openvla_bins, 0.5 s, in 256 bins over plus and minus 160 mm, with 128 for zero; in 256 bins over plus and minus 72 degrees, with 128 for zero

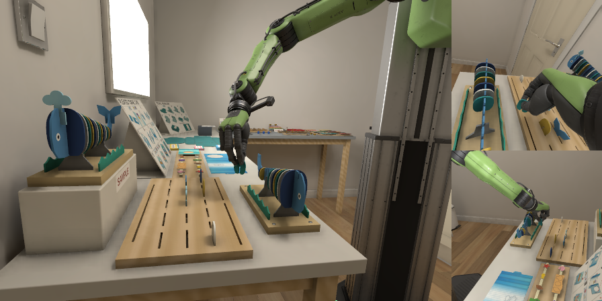R 37 23 609, 9 99 -8, -43 -3 -90, 0, tips 16 42 123, 21 56 125, 4 55 124, -10 40 66. Base. Camera 250, 3 -98 -18

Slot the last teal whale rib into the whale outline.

171 103 149 129 78 118 1 128 128 128 128 128 128 128 128 128 128 128 128 128 128 128
